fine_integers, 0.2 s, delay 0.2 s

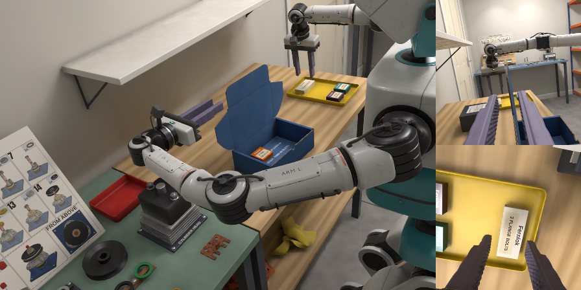R 578 -478 80, -1 -16 -99, 100 2 -1, 50. L 556 136 256, -12 -99 0, -99 12 1, 29. Base. Camera -83 849 761, 56 -61 -56, -79 -59 -15
57775,-47754,8048,21217,21605,-1791,5038,55631,13596,25553,11272,-12541,11164,2930,0,0,0

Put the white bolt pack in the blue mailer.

58303,-48251,6274,21337,21259,-1733,5038,55615,13606,25553,11257,-12539,11163,2931,5,-1,2
